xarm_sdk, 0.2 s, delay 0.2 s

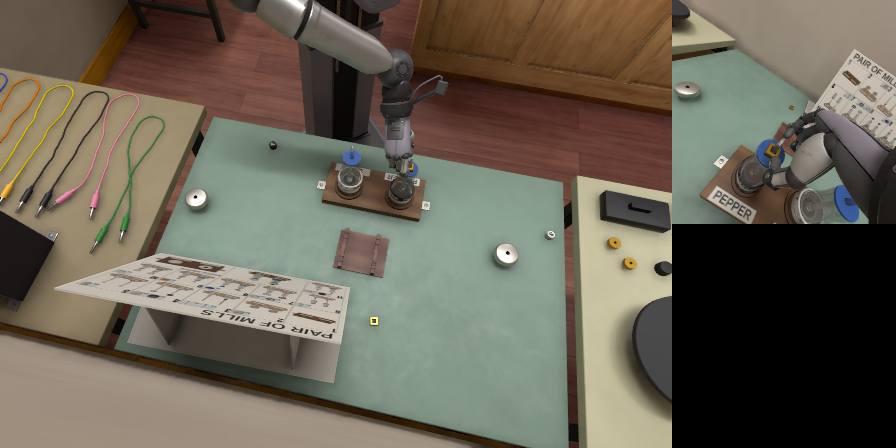R 511 -160 168, 23 27 -94, 75 -66 0, 19, tips 13 17 91, 14 61 92, 5 36 62, -8 34 55. Base. Camera 849 -522 897, -36 20 -91, 46 89 2
arm.set_servo_cartesian([510.9, -160.0, 168.4, -179.8, -20.5, 48.9])
arm.set_gripper_position(202)
arm.move_thumb(13.2, 17.1, 90.9)
arm.move_index(14.0, 61.2, 91.9)
arm.move_middle(5.4, 36.4, 62.3)
arm.move_ring(-8.4, 33.7, 55.1)
base.move(0.0, 0.0, 0.0)

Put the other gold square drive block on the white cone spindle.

arm.set_servo_cartesian([489.1, -166.4, 221.1, -180.2, -20.3, 44.9])
arm.move_thumb(13.2, 17.2, 90.9)
arm.move_index(14.0, 61.3, 91.9)
arm.move_middle(5.4, 36.6, 61.9)
arm.move_ring(-8.4, 33.2, 54.9)
